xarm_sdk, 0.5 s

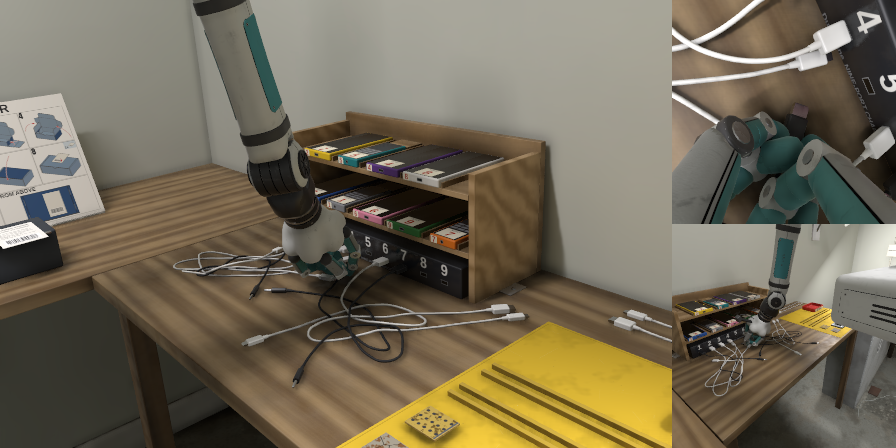R 634 104 12, 45 28 -85, 36 -93 -12, 13, tips 0 -8 144, -21 7 91, 12 16 150, 16 1 116, 11 -10 117. Base. Camera 159 -779 459, 45 82 -34, 86 -50 -7
arm.set_servo_cartesian([633.5, 103.8, 11.7, -171.9, -31.2, 16.8])
arm.set_gripper_position(71)
arm.move_thumb(0.0, -8.1, 144.2)
arm.move_index(-20.8, 6.8, 91.4)
arm.move_middle(12.3, 16.0, 150.0)
arm.move_ring(15.5, 0.5, 115.8)
arm.move_little(11.3, -10.1, 116.5)
base.move(0.0, 0.0, 0.0)

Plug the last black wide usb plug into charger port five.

arm.set_servo_cartesian([619.1, 99.6, 10.9, -171.5, -31.3, 11.5])
arm.set_gripper_position(0)
arm.move_thumb(0.0, -8.2, 143.2)
arm.move_index(-20.4, 6.7, 93.1)
arm.move_middle(8.5, 11.1, 146.7)
arm.move_ring(14.8, -5.3, 111.2)
arm.move_little(13.9, -5.8, 111.9)
base.move(-0.1, 0.0, 0.0)
